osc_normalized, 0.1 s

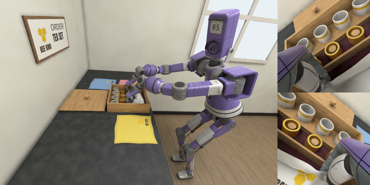R 640 -252 48, -15 0 -99, 99 0 -15, 0, tips 11 46 122, 17 57 126, 4 59 123, -12 53 122. L 640 -70 47, -16 0 -99, -99 1 16, 0, tips 12 -44 122, 21 -52 126, 3 -55 124, -13 -48 122. Base. Camera 723 815 648, -13 -86 -49, -99 10 10

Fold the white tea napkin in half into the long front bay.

[0.003, -0.001, -0.008, 0.003, 0.011, 0.000, 1.00, 0.000, 0.000, 0.000, 0.000, 0.000, 0.000, 0.000, 0.000, 0.000, 0.000, 0.000, 0.000, 0.005, 0.000, -0.011, -0.001, 0.009, -0.001, 1.00, 0.000, 0.000, 0.000, 0.000, 0.000, 0.000, 0.000, 0.000, 0.000, 0.000, 0.000, 0.000, 0.000, 0.000, 0.000]
